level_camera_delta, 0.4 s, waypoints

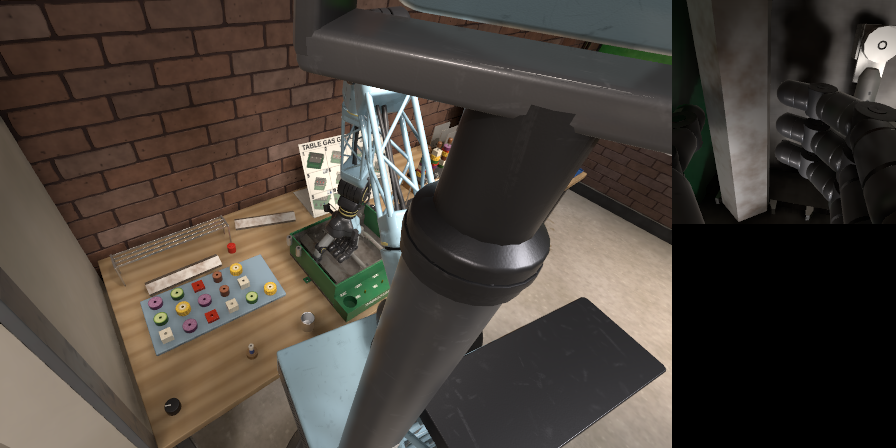R 74 878 795, -13 99 -9, 79 16 59, 64, tips 0 -85 176, 30 3 172, 0 3 171, -30 3 171. Base. Camera 947, 6 68 73, 100 -9 0

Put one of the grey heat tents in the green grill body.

R497492498499500501511t500489496i500499500m500499500r500499500 B500500500
